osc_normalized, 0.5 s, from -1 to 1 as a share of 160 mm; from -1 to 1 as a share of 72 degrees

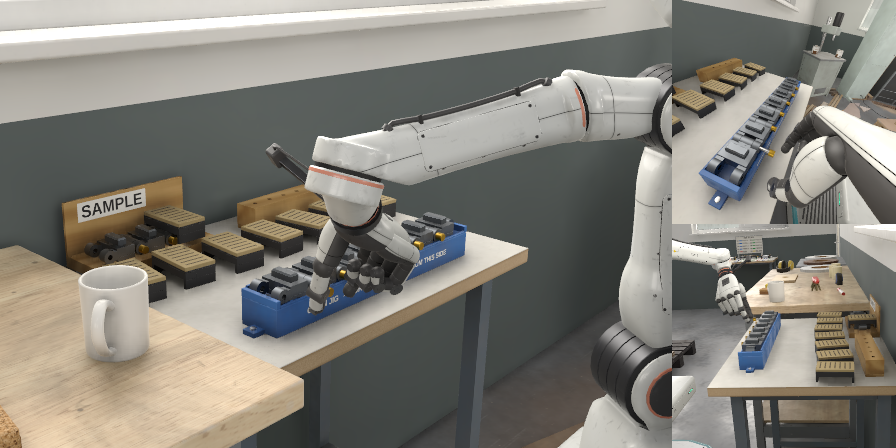R 435 213 65, 40 1 -92, 4 -100 0, 31, tips 21 30 177, 21 103 178, 9 62 105, -14 57 94, -30 56 84. Base. Camera -295 1049 538, 63 -71 -32, -75 -66 2

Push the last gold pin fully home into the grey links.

[-0.008, 0.109, -0.008, 0.005, -0.144, 0.035, 0.54, 0.000, 0.000, 0.000, 0.000, 0.000, 0.000, 0.000, 0.000, 0.000, 0.000, 0.000, 0.000, 0.000, 0.000, 0.000, 0.000, 0.000, 0.000]
